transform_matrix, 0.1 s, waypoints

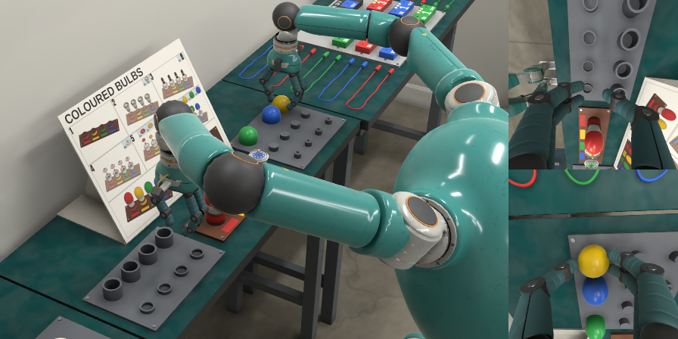R 617 -419 29, 1 1 -100, -100 1 -1, 41, tips 0 -30 146, 12 27 147, -12 28 147. L 531 234 107, -1 0 -100, 100 -2 -1, 26, tips 0 22 146, 12 -21 147, -12 -21 146. Base. Camera -173 1337 1143, 36 -74 -57, -89 -45 2
right matrix: -0.008 -1.000 0.013 0.617 -1.000 0.008 0.007 -0.419 -0.007 -0.013 -1.000 0.029; gripper: 0.041; thumb: 0.000 -0.030 0.146; index: 0.012 0.027 0.147; middle: -0.012 0.028 0.147
left matrix: 0.018 1.000 -0.008 0.531 1.000 -0.018 0.003 0.234 0.003 -0.008 -1.000 0.107; gripper: 0.026; thumb: 0.000 0.022 0.146; index: 0.012 -0.021 0.147; middle: -0.012 -0.021 0.146
base: 0.000 0.000 0.000

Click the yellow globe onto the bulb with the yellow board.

right matrix: -0.016 -1.000 0.011 0.617 -1.000 0.016 0.001 -0.419 -0.001 -0.011 -1.000 0.034; gripper: 0.024; thumb: 0.000 -0.013 0.141; index: 0.012 0.016 0.144; middle: -0.012 0.017 0.144
left matrix: 0.019 1.000 -0.021 0.531 1.000 -0.018 0.012 0.234 0.011 -0.021 -1.000 0.107; index: 0.012 -0.022 0.147; middle: -0.012 -0.022 0.147
